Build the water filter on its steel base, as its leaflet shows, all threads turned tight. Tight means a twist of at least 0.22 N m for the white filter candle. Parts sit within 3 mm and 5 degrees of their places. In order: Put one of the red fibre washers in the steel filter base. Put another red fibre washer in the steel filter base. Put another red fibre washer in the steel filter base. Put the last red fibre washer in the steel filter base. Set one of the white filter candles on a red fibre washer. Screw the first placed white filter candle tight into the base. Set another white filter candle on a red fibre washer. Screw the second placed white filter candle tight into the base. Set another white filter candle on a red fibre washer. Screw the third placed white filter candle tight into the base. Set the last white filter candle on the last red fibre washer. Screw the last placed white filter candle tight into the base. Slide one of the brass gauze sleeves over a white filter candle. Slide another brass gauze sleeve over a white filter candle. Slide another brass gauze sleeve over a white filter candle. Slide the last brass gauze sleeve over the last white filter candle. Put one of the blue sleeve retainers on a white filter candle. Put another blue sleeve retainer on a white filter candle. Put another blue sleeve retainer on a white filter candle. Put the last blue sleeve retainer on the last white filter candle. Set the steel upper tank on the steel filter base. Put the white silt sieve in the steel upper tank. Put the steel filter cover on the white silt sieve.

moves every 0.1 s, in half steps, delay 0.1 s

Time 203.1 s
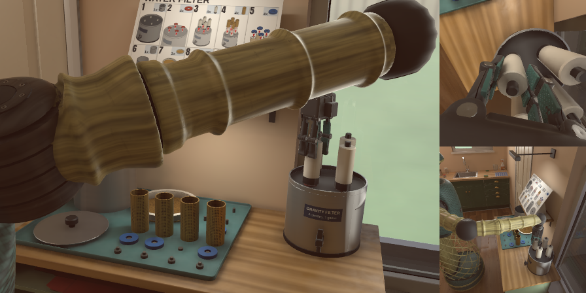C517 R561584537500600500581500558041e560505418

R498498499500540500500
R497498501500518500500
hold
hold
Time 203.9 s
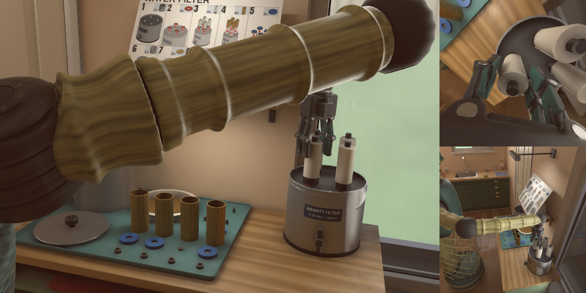C517 R561584537500600500593500536052e560504418

R500500500500484500500
R500500500500452500500e503510497
R498498499500426500500
R498500499500410500500e505516498
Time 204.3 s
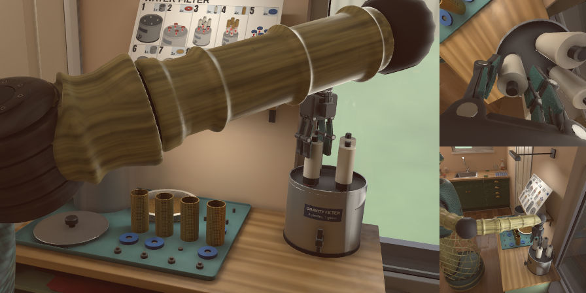C517 R561584537500600500582500558052e560505418

R498500499500402500500
R498500499500400500500e504514500
R500498500500400500500
R500500500500400500500e503514497
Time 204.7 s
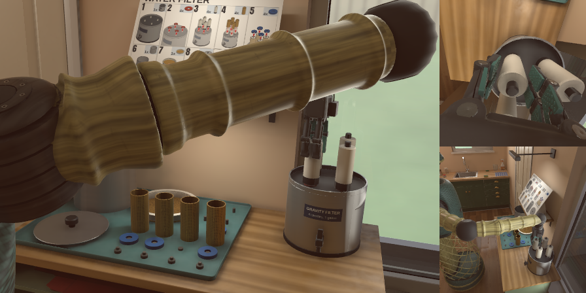C517 R561584537500600500521500598052e561508417

R498498499500400500500
R498498499500400500500e503512497
R498498499500402500500
R498500499500402500500e503512497
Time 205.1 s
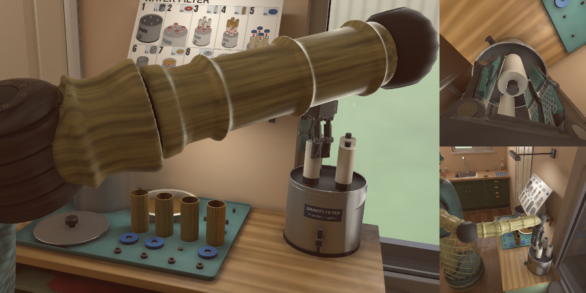C517 R561584537500600500447500585052e562510417

R497500501500400500500
R498500499500400500500e503510499
R497498501502400501500
R498498499500400500500e503510499
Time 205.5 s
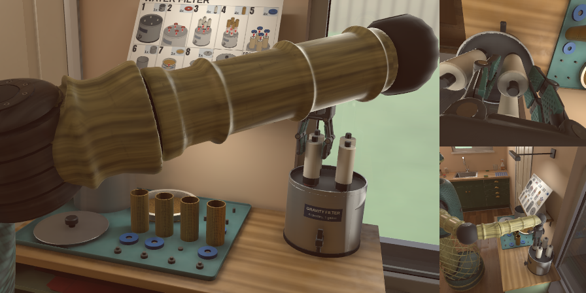C517 R561584537500600500403500525052e563512417

R500498500500400500500
R500500500500400500500e502510501
R498500499500402500500
R498500499500402500500e502510495
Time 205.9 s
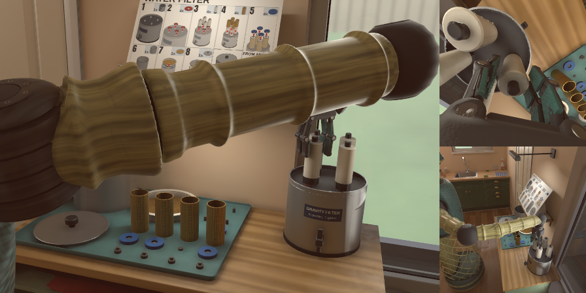C517 R561584537500600500418500442052e563514417

R497496501502400501500
R498498499500400500500e503512499
R500500500501400498500
R500502500500400500500
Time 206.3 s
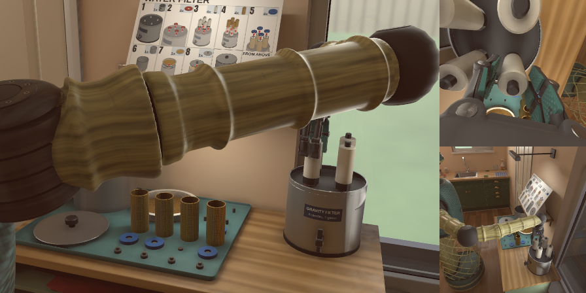C517 R561584537500600500471500404052e563516416

R498498499500400500500e502506496
R496496500500400500500
R498498499500400500500e502510501
R499498502502402501500
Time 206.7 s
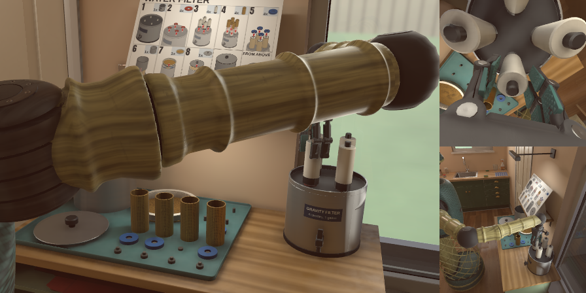C517 R561584537501600500546500411052e564517416

R500502500502400501500e503510499
R498500499500402500500
R498500499500424500500
R497496501500450500487e500502500
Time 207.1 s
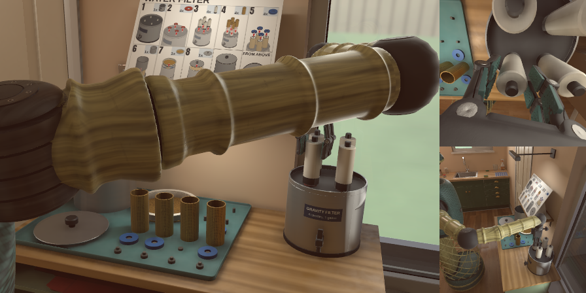C517 R561584537500600500595500470052e564518416

R498498499500474500500
hold
hold
hold
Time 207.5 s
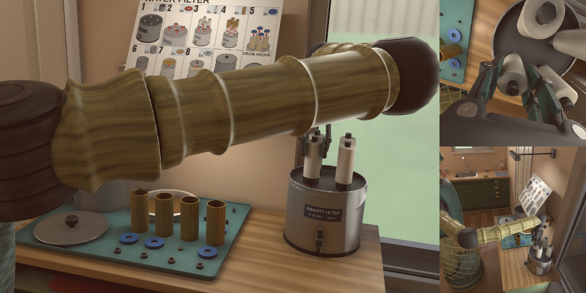C517 R561584537500600500598500482041e564519416

R498500499500500500497
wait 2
R498500499500528500500
R498500499500558500500e500498500
R498500499500580500500
R498500499500594500500e500498500
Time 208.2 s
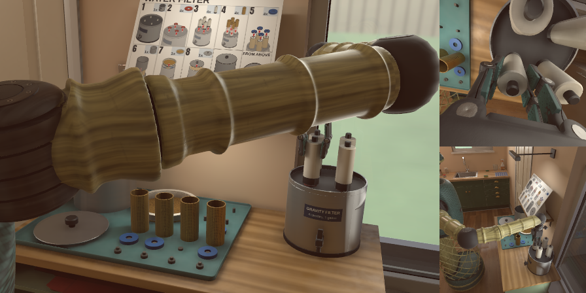C517 R561584537500600500589500454041e564518416

R498500499498600499500
R500500500498602499500e498496499
R498500499500602500500
R498500499500600500500e499494502
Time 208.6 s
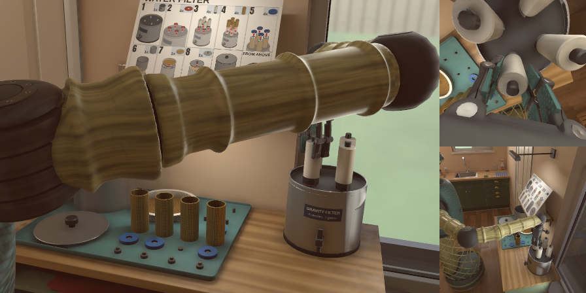C517 R561584537500600500532500405041e564517416

R498500499498600499500e495480506
R497500501498602499500e485444509
R497500501500602500500e474410514
R497498501500602500500e472418518
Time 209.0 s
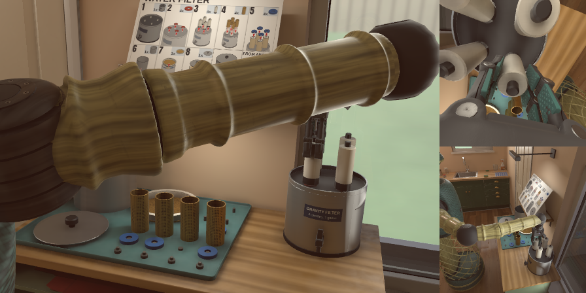C517 R561584537500600500456500410042e561506418

R497498501498602499500
R497498501498600499500
R497498501500600500500e491480505
R497498501500602500500
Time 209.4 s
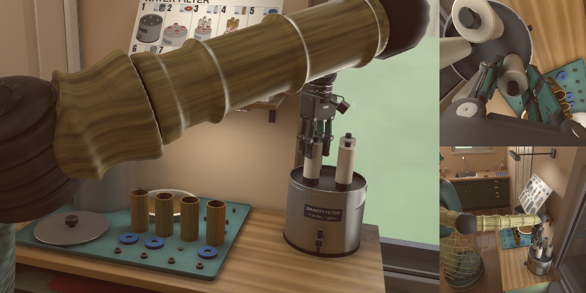C517 R561584537500600500403500476041e557497419

R497498501500602500500e491482505
R497498501500602500500
R497498501500602500500e490482507
R497498501500600500500
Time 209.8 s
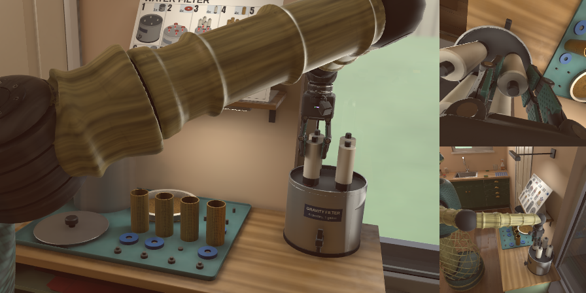C517 R561584537500600500409500543041e555493421

R497498501500602500500e488480508
R497498501500604500500
R497498503500606500500e486478511
R497498503500606500500
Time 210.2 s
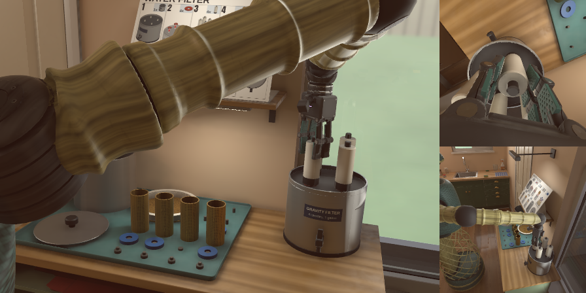C517 R561584536501600500476500597041e552488422

R497498503499606502500e481476513
R497498503499606502500
R495498502500606500500e480474515
R495498502498608499500
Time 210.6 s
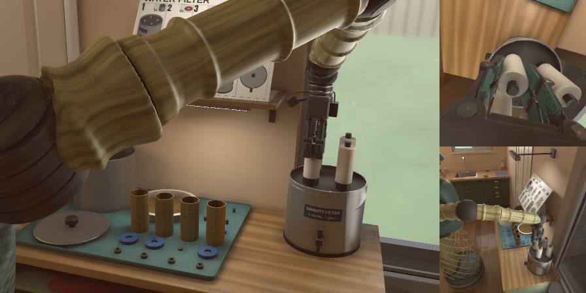C517 R562584536500600500546500589041e548482425

R497498503500600500500e477474518
R497498503500576500500
R497498503500550500500
R497498503500524500500
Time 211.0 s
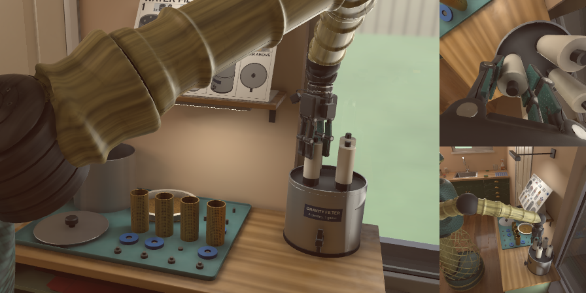C517 R562584536500600500591500542041e543477428

hold
hold
R497498501500500500500
hold
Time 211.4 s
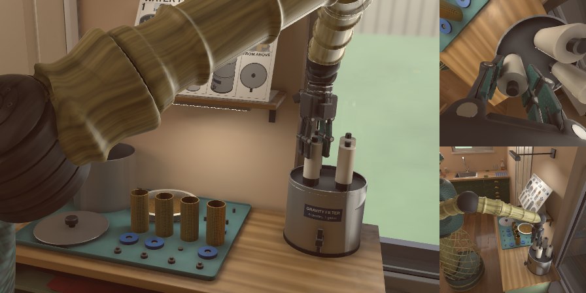C517 R562584536500600500594500535041e543477429

hold
hold
R498498499500500500500
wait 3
R497498501500500500511
hold
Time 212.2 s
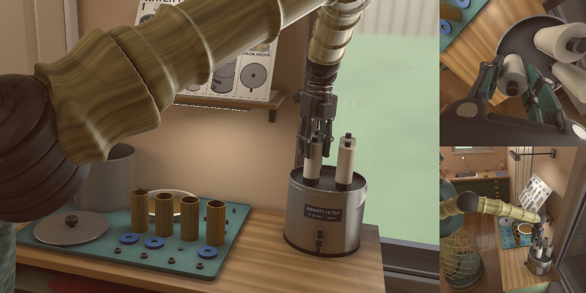C517 R562584536500600500594500535045e543477429

hold
hold
R500500500500498500500
R498500499500472500500
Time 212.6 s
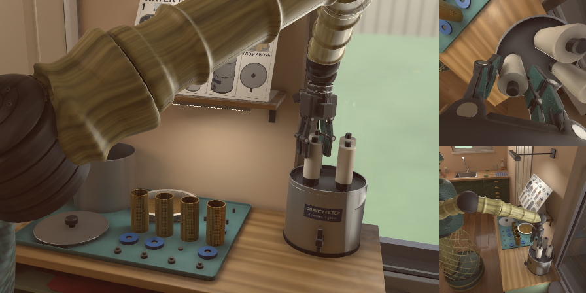C517 R562584536500600500593500538052e543477429

R497498501500440500500e516516490
R497498501500416500500
R500498500502402501500e525528483
R497498501502394501500e528532482
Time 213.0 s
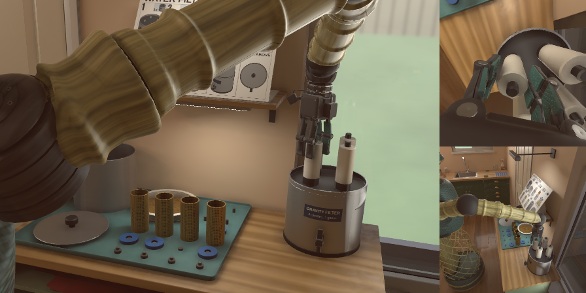C517 R561584537500600500558500582052e547481426

R498500499500392500500
R498500499501394498500e520528489
R500500500501396498500
R498500499500396500500e518528490
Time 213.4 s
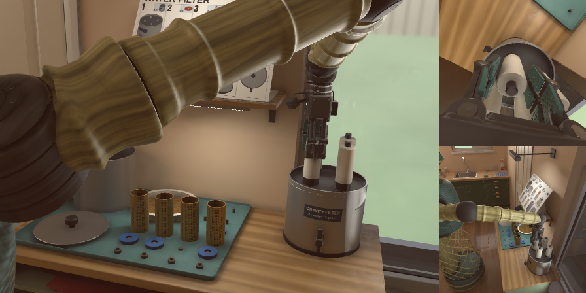C517 R561584537501600500470500596052e552487423

R498498499500396500500
R500500500500398500500e515526491
R497498501500398500500
R498498499500398500500e512522492
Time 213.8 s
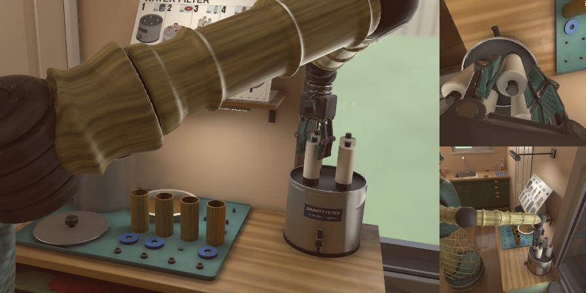C517 R561584537500600500416500555052e555493421

R498500499500396500500
R498500499500396500500e511522494
R499498502500398500500
R500500500500398500500e510520493
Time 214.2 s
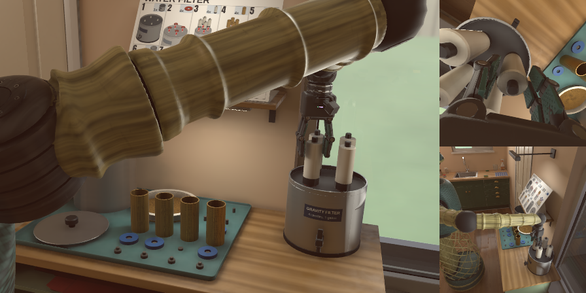C517 R561584537500600500402500479052e557497420

R498500499500398500500
R498498499500398500500e508518493
R498498499500396500500
R498500499502396501500e509518495
